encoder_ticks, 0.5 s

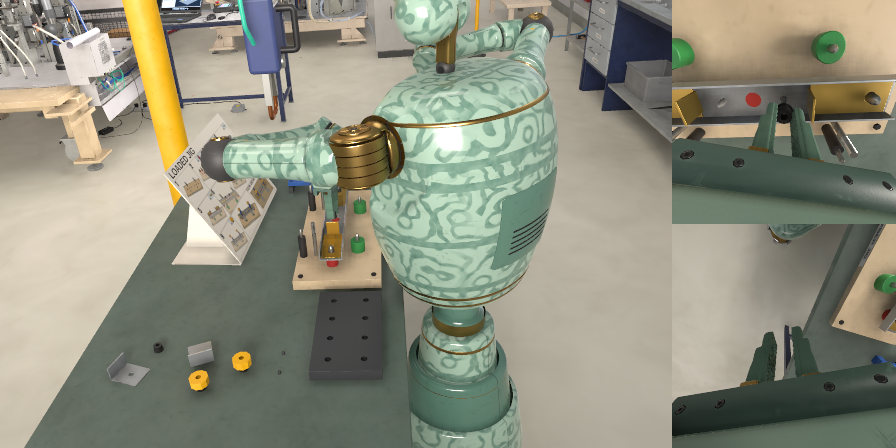R joints 123 69 -115 134 -114 101 -134, 338 -280 1079, 0 0 -100, 25 97 0, 20. L joints 88 28 -99 119 -132 99 -87, 351 76 967, 0 0 -100, -50 87 0, 17. Torso joints 382. Base. Camera -673 888 1693, 67 -54 -50, -66 -75 -8
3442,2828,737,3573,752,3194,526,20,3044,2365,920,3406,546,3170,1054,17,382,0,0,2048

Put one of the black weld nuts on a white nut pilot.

3442,2828,737,3573,752,3194,526,20,3014,2354,893,3387,511,3143,1068,0,382,0,0,2048
